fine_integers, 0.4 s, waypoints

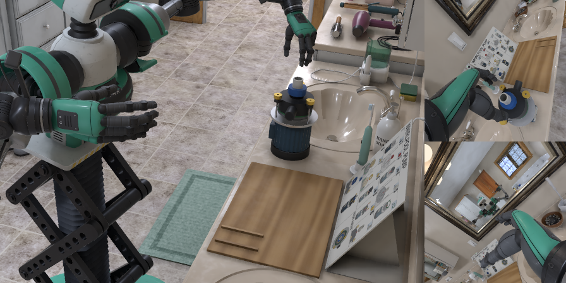R 426 -334 585, 31 95 -4, 95 -31 6, 96, tips 15 -12 123, 21 106 124, 4 106 125, -13 107 122, -28 104 102. L 385 571 337, 3 -8 -100, -84 54 -7, 80, tips 15 1 125, 24 -94 126, 6 -94 126, -10 -40 66, -21 -39 59. Base. Camera 1015 -1106 1077, -41 75 -51, 87 50 4
42561,-33366,58503,-14497,-11258,-14558,9600,1495,-1203,12306,2111,10564,12424,395,10633,12532,-1254,10668,12163,-2813,10436,10222,38468,57103,33724,14979,-27395,1301,8019,1532,130,12469,2397,-9389,12562,628,-9388,12578,-973,-4003,6576,-2111,-3908,5946,0,0,0

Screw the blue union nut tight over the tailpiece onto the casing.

42584,-33379,58495,-14501,-11255,-14558,9600,1492,-1200,12307,2112,10562,12425,393,10631,12533,-1256,10666,12164,-2814,10435,10224,35473,57047,35225,19960,-23233,3717,8018,1539,121,12472,2393,-9473,12559,624,-9406,12579,-976,-4010,6522,-2088,-3901,5950,-5,4,0
